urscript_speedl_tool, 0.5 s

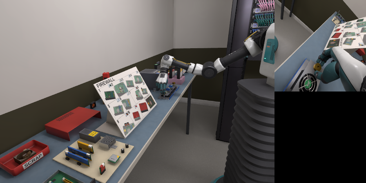R 174 425 1132, -1 100 0, -40 0 -92, 22, tips 15 28 124, 24 67 125, 6 63 125, -10 40 66, -21 39 60. Base. Camera 479, -2 34 94, 100 6 0

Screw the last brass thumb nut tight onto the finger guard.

speedl(in_tool([0.000, -0.001, -0.001, 0.00, 0.00, -0.03]), a=5)
rq_move(245)
set_thumb([0.003, 0.032, -0.010])
set_index([-0.002, -0.023, -0.005])
set_middle([-0.001, -0.020, -0.008])
set_ring([0.000, 0.000, -0.006])
set_little([0.002, 0.000, -0.006])
set_base([0.000, 0.000, 0.000])
